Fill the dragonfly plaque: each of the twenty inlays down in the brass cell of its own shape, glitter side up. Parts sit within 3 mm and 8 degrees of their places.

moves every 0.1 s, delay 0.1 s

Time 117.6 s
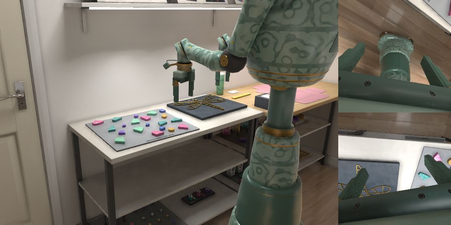C519 R573598659500600500441500419110e617544602 L514596580500600500559500581110e553542518

hold
R500499501
R501496505502500499500
R502490512506500498500
R504482520510500497500e504500506
R505474527514500496500e506500510
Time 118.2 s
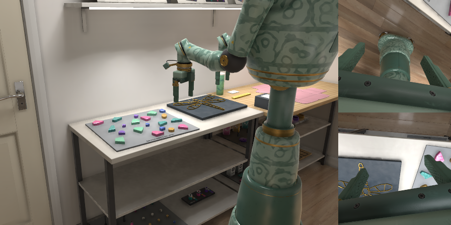C519 R573595662503600505441506419110e617543603 L514596580500600500559500581110e553542519

R505465532518501495500e506500512
R505456536522501495500e507500514
R504446538526501495500e509499517
R504435536530502496500e510498520
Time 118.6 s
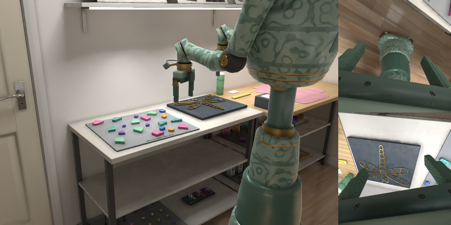C519 R575581675509595529442529424110e619543608 L514596580500600500559500581110e553542519

R503425532533502497500e512497521
R502416525536502499500e513496523
R502409516538502501500e514494526
R503409511539500497500e512492528
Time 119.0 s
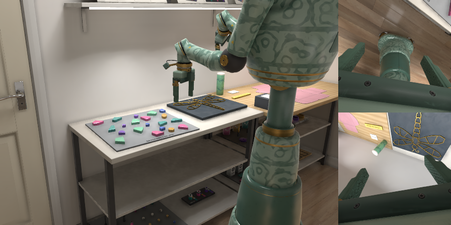C519 R576545689514565574442566453110e626542620 L514596580500600500559500581110e553542519

R505415512538500485500e507488530
R507418514538502472500e503485532
R506416511539507464500e501482534
R504413501540512461500e501479534
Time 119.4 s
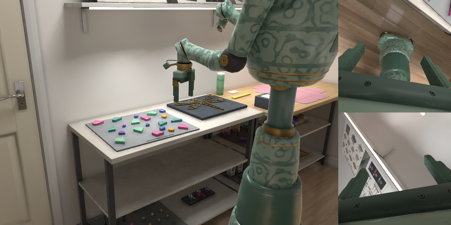C519 R579508694525510596466594499110e628535633 L514596580500600500559500581110e553542519

R501411487542517460500e502476534
R496414471543522460500e504474534
R491423456545528462500e506471533
R486437443547533465500e508469532
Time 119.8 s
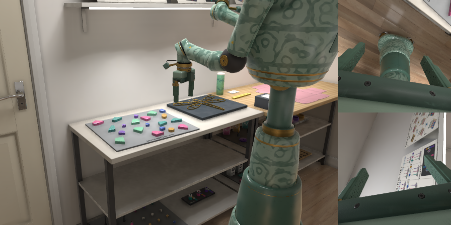C519 R578471687533438571529578555110e629525647 L514596580500600500559500581110e553542519

R481455434549538468500e511468530
R477478430552541473500e513467528
R474502432554542479500e515465526
R473526440557541484500e517464523
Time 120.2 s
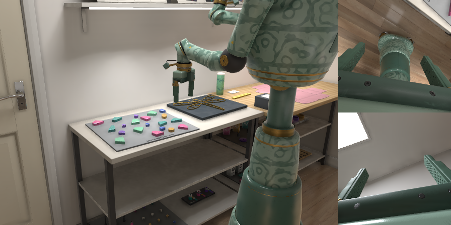C519 R569456659513401494584508554110e634511659 L514596580500600500559500581110e553542519

R475546451559539489500e519464520
R479557460562535496500e518464518
R483559469565529504500e515464515
R485560484567524509500e514465512
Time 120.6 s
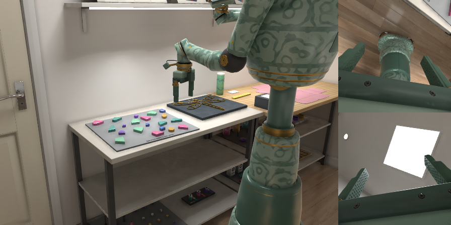C519 R559476639477442422596475491110e641496666 L514596580500600500559500581110e553542519

R489560503565518511500e513465510
R499553516557509505500
R513540517544500491500
R523531514534497479500
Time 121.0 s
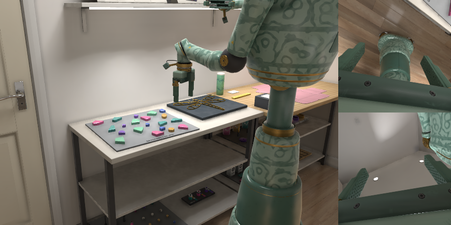C519 R557499640463518409593506463110e647483669 L514596580500600500559500581110e553542519

R527525515529499473500
R527521520527503472500e508483501
R526517525526507474500e509487500
R524512529525511477500
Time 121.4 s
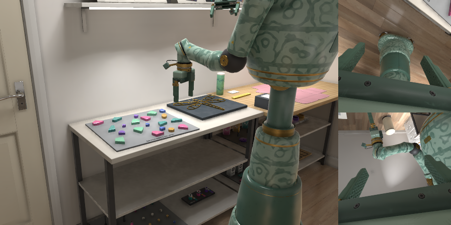C519 R568510648479565427591485460110e651476670 L514596580500600500559500581110e553542519

R523508532524513479500
R521504532523514482500
R518500531522515485500
R516498529520516488500
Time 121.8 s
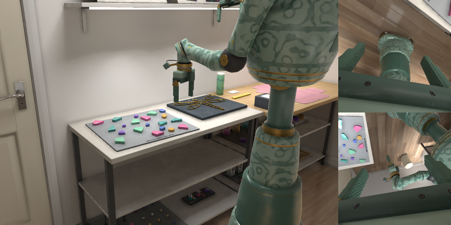C519 R578513661490590457575478437110e654470669 L514596580500600500559500581110e553542519

R515496528518516490500
R513494525516515492500
R511493522515513494500
R509493519513512495500
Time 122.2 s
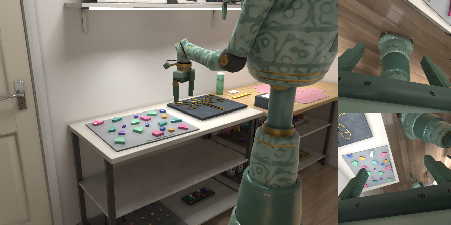C519 R584511673496599483555488417110e657467669 L514596580500600500559500581110e553542518

R508494515510510497500
R507495511508508498500
R505496508506506499500
R503497505503503499500
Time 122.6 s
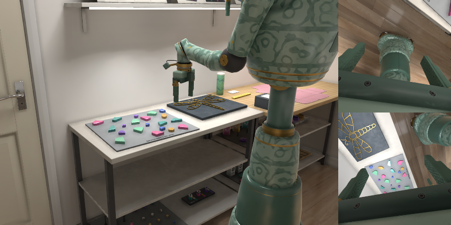C519 R588509679499600498542499409110e658466669 L514596580500600500559500581110e553542518

hold
hold
hold
hold
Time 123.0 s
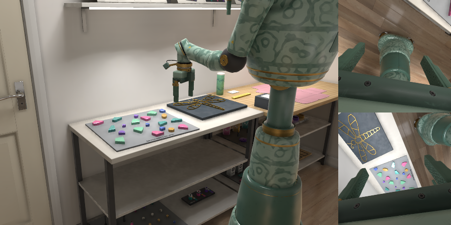C519 R588508680500600500541500409110e658466669 L514596580500600500559500581110e553542519

hold
R500499499
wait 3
L499498500
L494495500501501502500
L485490501502502503500e487499495
L475484502503502505500e476497492
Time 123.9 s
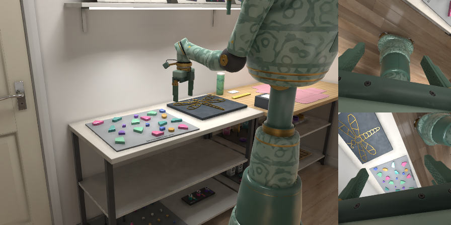C519 R588508680500600500541500409110e658466669 L513595581498600501560500580110e551542518

L467478502503503507500e468493490
L461471501504504508500e462489487
L457465498504505509500e456485483
L455460494503506509500e451479479
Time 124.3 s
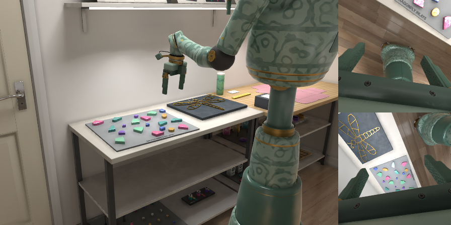C519 R588508680500600500541500409110e658466669 L500586581489599506563502578110e540539514

L454457489502506509500e448472476
L455455483501506509500e448465472
L457454475499505507500e450459467
L461454466498503505500e454452463
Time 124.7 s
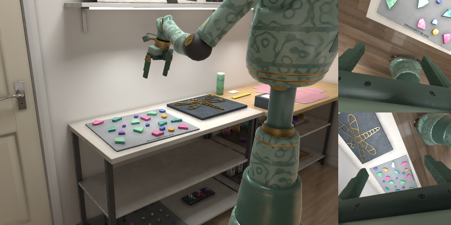C519 R588508680500600499541500409110e658466669 L478565576475596510569510571110e513523501

L465455457496501504500e461448458
L471457448495499502500e469445455
L477460441495496499500e478444452
L484463436495493496500e488447451
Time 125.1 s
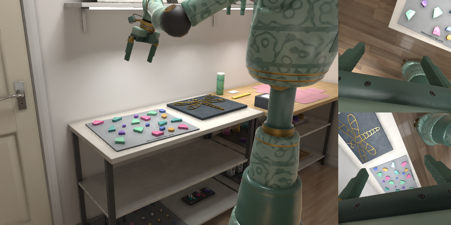C519 R588509680500600499541500409110e658466669 L465549560470595506569518570110e501506487

L492467433496490494500e497450451
L500471433497489493500e505454451
L507476436498487492500e512459453
L513480442500486490500e517469458
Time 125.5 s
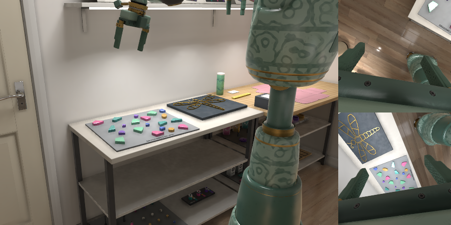C519 R588508680500600499541500409110e658466669 L460534531476597497561517577110e499484465

L517484449502487490500e520475462
L519488457502488490500e521482467
L519491466503489491500e520489472
L517493475503491493500e517493479
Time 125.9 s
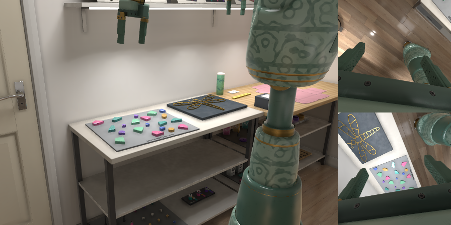C519 R588508680500600500541500409110e658466669 L467527507492600496545507589110e509472445

L514496482503493494500e513496485
L510497489502495496500e508497491
L505499495e504499496
Le500500499
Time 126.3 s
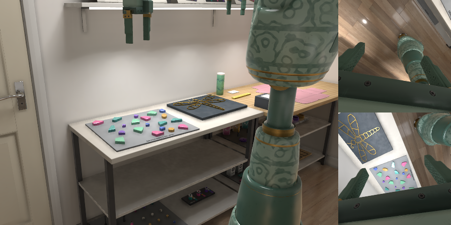C519 R588508680500600500541500409110e658466669 L473525500499600500536500593110e514470440

hold
L500499500
hold
hold
hold
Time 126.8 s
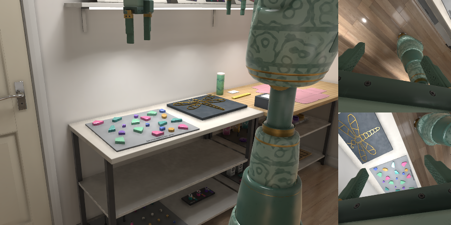C519 R588508680500600500541500409110e658466669 L473525500500600500536500593110e514470440

R500502500 L500502500
R500506500e500508500 L500506500e499507501
R501511500e500516500 L500511500e499514500
R501517499e500522500 L500516500e500519500
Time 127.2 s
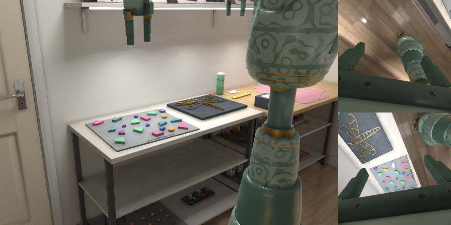C519 R588511680500600500541500409110e658469669 L473528500500600500536500593110e514473440

R500520499e499524500 L500520500e500523500
R500524500e499527501 L500524499e500526500
R500528500e500529500 L501529499e500526500
R500528500e500528500 L500528500e500525500
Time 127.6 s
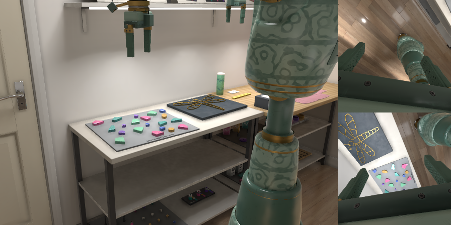C519 R588522680500600500541500409110e658481669 L473539500500600500536500593110e514484440

R500526500e500526500 L500525500e499524501
R501523500e500525500 L500523500e499524500
R501521500e500525500 L501522500e500524500
R500523499e500525501 L501523500e500524500
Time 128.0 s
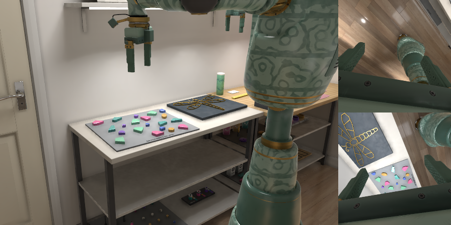C519 R588533680500600500541500409110e658492669 L473549500500600500536500593110e514494440

R500524500e499525501 L500523500e499523500
R500523500e500525501 L500522500500500499500e499523500
R500522500e500524501 L500522500e499523500
R500522500e499524501 L500522499e500523500
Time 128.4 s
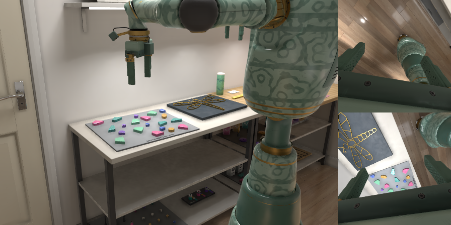C519 R588542680500600500541500409110e658500669 L473558500500600500536500593110e513502440

R501522500e500525501 L500522499e500523500
R501522500e500525501 L501522500e500523500
R500522500e499524501 L501522500e500523500
R500523500e499524501 L500523500e500523500
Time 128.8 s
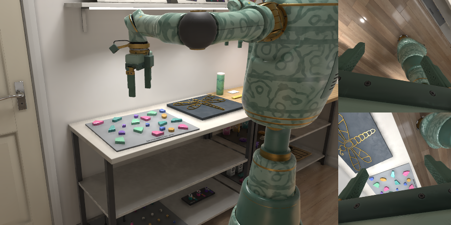C519 R588553680500600499541499409110e658513670 L473569500500600500536500593110e513515440

R500522500e500525501 L500523500e499523500
R501521500e500525501 L500522500e500522500
R501521499e499524501 L500520500e500521500
R500518499e499522501 L500518500e500520500
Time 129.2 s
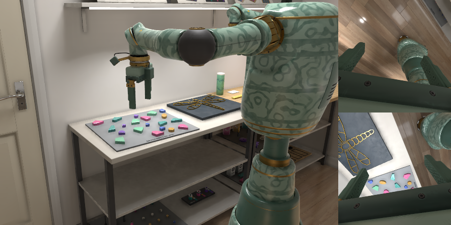C519 R588562680500600500541500409110e658524670 L473579500501600500536500593110e513524440

R500514500e498520502 L501513500e500518499
R500509500e499514501 L501508499e500512499
Re500507500 L500503499500500501500
Re500501500 Le500501500
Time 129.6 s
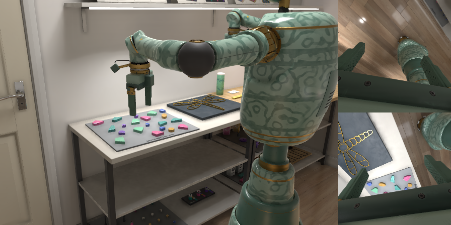C519 R588567680500600500541500409110e657530671 L473583500500600500536500593110e513529440

hold
hold
R500499500
hold
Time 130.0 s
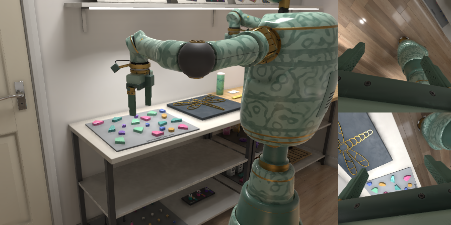C519 R588566680500600500541500409110e657530671 L473583500500600500536500593110e513529439

R501503500 L501503500
R500507500e499509500 L500507500e499506501
R500512500e499515501 L500512500e499512501
R500518500e499520501 L500517500e499517500
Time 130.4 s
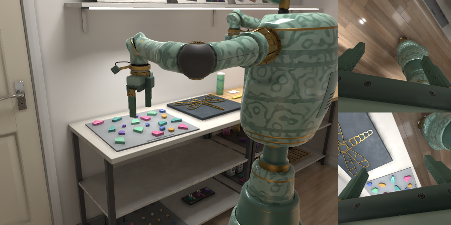C519 R588570680500600500541500409110e657533671 L473586500500600500536500593110e513532440

R500521500e499523502 L500521500e499520500
R500525500e499526502 L500525500e499521501
R500528500e500527502 L500529500500500499500e498521501
R500527500e500524501 L500526500e499519501
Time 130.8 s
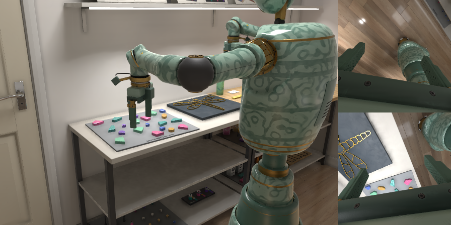C519 R588580680500600500541500409110e657544672 L472597500500600500536500593110e512541440

R500523500e500522502 L500523500e499517500
R501519500e499520502 L501519500e499515500
R501520500e499520502 L501520499e499514500
R500520500e499520502 L500519500e499514500
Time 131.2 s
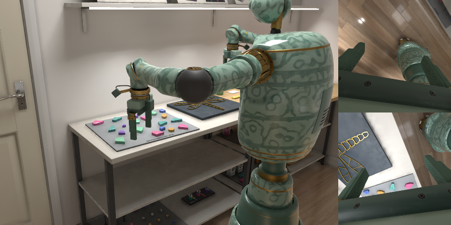C519 R588590680500600500541500409110e657553672 L473606500501600500536500593110e512548440

R500519500e499520502 L500519500e499514501
R500520500e499520502 L500520500e499514501
R500520500e499520502 L500520500e499513501
R500519500e499519502 L500519500e499512501
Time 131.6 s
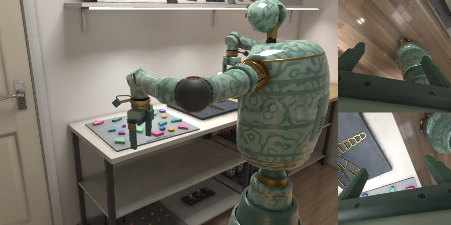C519 R588599680500600500541500409110e657562673 L472615500501600500536500593110e512554440

R500520500e499520502 L500519500e499511501
R501519499e499520502 L501519499499500500500e499511501
R501519499e500519502 L501519500e499510502
R501520500e499520502 L500520500e500509502
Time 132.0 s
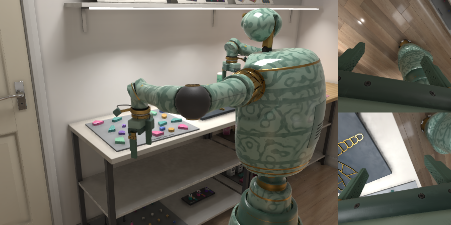C519 R588607680500600500541500409110e657571674 L473624500501600499536501593110e512558440

R500523500e499522502 L500522500e500508502
R500521500e499521502 L500520500e500507502
R501518500e500518502 L501518500e500505503
R501519499e500519502 L501519500e501503504
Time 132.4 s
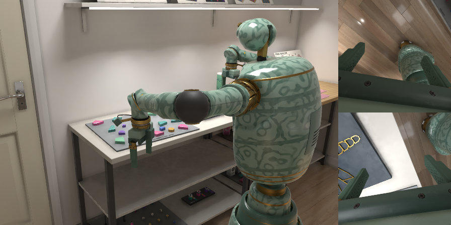C519 R588615680500600500541500409110e657578674 L472632500501600499536501593110e511561441

R501520499e500521502 L500520500e501501505
R501517500e499520502 L500518500e502499507
R501512500e499516502 L501512500501500500500e503495507
R501507500e500510501 L501507499e503491506
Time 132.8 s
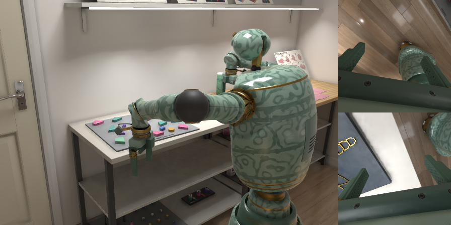C519 R588623680500600500541500409110e657588675 L473640500501600500536500593110e512561445

R501503499e500504500 Le501491505
hold
hold
hold
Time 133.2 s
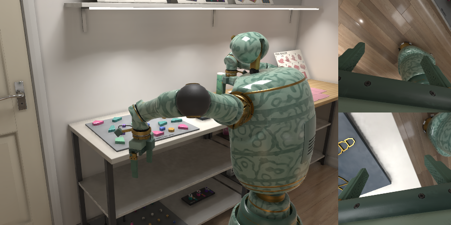C519 R588624680500600500541500409110e657589675 L473641500500600500536500593110e512558446

hold
L501500500 B501500496
B503501488
B504502479
B506502471
